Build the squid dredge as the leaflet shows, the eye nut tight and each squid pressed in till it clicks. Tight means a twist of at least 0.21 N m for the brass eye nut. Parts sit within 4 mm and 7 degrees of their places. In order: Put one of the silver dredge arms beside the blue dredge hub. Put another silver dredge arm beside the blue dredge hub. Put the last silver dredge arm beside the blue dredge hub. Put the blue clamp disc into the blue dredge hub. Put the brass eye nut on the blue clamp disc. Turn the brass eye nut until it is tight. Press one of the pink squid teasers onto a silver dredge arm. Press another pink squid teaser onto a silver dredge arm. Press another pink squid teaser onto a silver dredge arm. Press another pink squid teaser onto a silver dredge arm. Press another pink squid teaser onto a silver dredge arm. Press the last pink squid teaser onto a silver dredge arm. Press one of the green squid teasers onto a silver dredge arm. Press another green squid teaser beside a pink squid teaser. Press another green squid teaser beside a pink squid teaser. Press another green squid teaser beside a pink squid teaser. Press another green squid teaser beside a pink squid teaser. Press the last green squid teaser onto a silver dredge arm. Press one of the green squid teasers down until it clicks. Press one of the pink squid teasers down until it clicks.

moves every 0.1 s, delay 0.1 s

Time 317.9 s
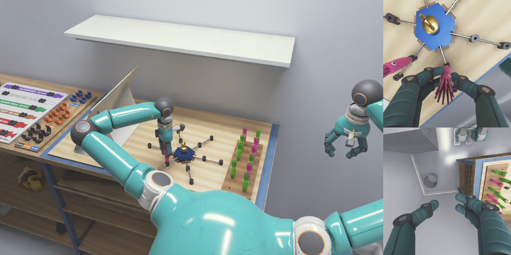C538 R616664428506599514408500538031t500475645i512524647m488523647e650647370 L475724496499600502535502406009t500514644i512487646m488488646e409670459

L499511500
L499513499t500465477i500530484
L499515499
L500516500
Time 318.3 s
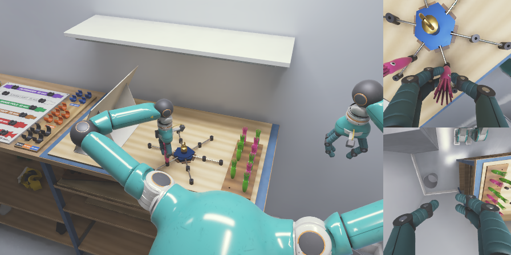C538 R616664428506599514408500538031t500475645i512524647m488523647e650647370 L475725496500600503535503406009t500513643i512486646m488488646e409669459

L500501501500500500500
L500501501499500500500
L500502501
hold
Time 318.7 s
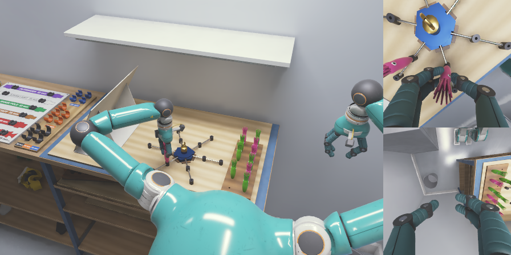C538 R616664429506599514408500539031t500475645i512524647m488523647e650647370 L474724496500600503535503406009t500513643i512486646m488488646e409670459

hold
hold
L500501499498500501500t500471483i500525488m500525487
Lt500488495i500510496m500510496
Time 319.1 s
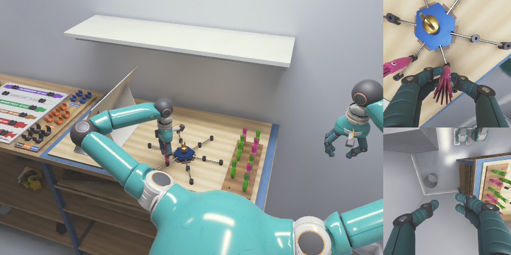C538 R616664429506599514408500539031t500475645i512524647m488523647e650647370 L474724496500600503535503406009t500513643i512486646m488488646e409670459

L500501500t500501500i500499500m500499500
Lt500502500i500498500m500498500
Lt500503500i500497500m500497500
Lt500503500i500497500m500497500
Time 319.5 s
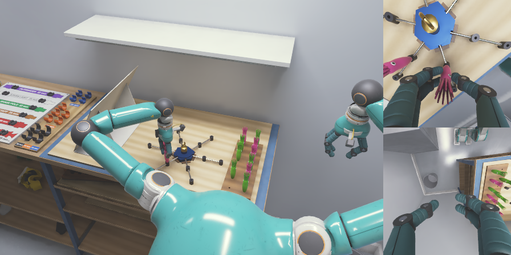C538 R616664429506599514408500539031t500475645i512524647m488523647e650647370 L474724496499600502535502406014t500516644i512484646m488486646e409670460

Lt500506500i500495500m500493500
Lt500506501i500495500m500493500
L500498500t500506501i500495500m500493500
L500488500t500509501i500491500m500490500
